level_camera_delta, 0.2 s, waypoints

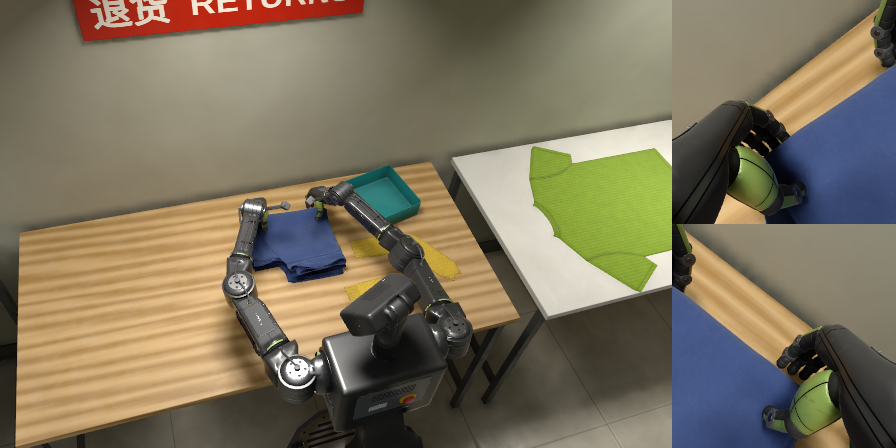R 41 1607 1398, -14 99 -3, -43 -4 90, 45, tips 15 17 124, 21 77 126, 4 78 126, -13 78 121, -28 80 109. L -128 1608 1343, 13 99 5, 16 3 -99, 45, tips 15 -17 124, 21 -77 125, 4 -77 125, -13 -78 121, -27 -80 109. Base. Camera 1673, 6 77 64, 100 -8 0

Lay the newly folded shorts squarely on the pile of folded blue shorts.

R500496501502500500506t500496500i500503499m500502499r500503500l500502500 L500495501502500500506t500504500i500497500m500498500r500498500l499497500 B500500500
